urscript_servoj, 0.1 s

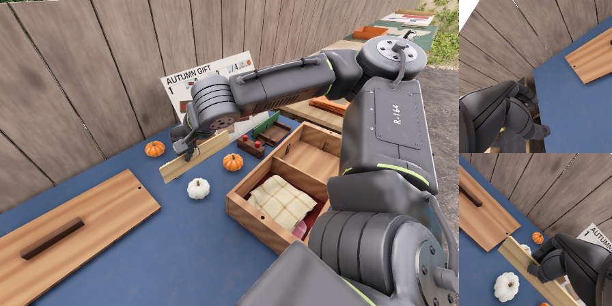R joints 130 63 -119 136 72 -65 68, 439 -186 164, 2 1 -100, 99 16 2, 0, tips 13 35 103, 17 47 105, 3 47 104, -11 45 102, -23 45 92. L joints 87 127 -65 138 86 -73 38, 282 458 192, 0 0 -100, -92 -39 0, 44, tips 13 -11 105, 17 -67 105, 3 -68 105, -11 -68 102, -24 -70 92. Torso joints 613. Base. Head -40 43. Camera 115 -53 488, 56 -47 -68, -64 -76 0
servoj([2.2655, 1.1022, -2.0776, 2.3701, 1.2600, -1.1340, 1.1833]) # right
rq_move(255) # right
set_thumb([0.013, 0.035, 0.103]) # right
set_index([0.017, 0.047, 0.105]) # right
set_middle([0.003, 0.047, 0.104]) # right
set_ring([-0.011, 0.045, 0.102]) # right
set_little([-0.023, 0.045, 0.092]) # right
servoj([1.5138, 2.2172, -1.1378, 2.4134, 1.5003, -1.2790, 0.6592]) # left
rq_move(115) # left
set_thumb([0.013, -0.011, 0.105]) # left
set_index([0.017, -0.067, 0.105]) # left
set_middle([0.003, -0.068, 0.105]) # left
set_ring([-0.011, -0.068, 0.102]) # left
set_little([-0.024, -0.070, 0.092]) # left
set_torso([0.613])
set_base([0.000, 0.000, 0.0000])
set_head([-0.7009, 0.7489])

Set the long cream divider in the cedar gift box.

servoj([2.2941, 1.2819, -2.0898, 2.3805, 1.2857, -1.1449, 0.9932]) # right
set_thumb([0.013, 0.051, 0.096]) # right
set_index([0.017, 0.035, 0.100]) # right
set_middle([0.004, 0.044, 0.103]) # right
set_ring([-0.010, 0.043, 0.101]) # right
set_little([-0.023, 0.046, 0.092]) # right
servoj([1.5136, 2.2176, -1.1380, 2.4142, 1.4990, -1.2790, 0.6598]) # left
rq_move(114) # left
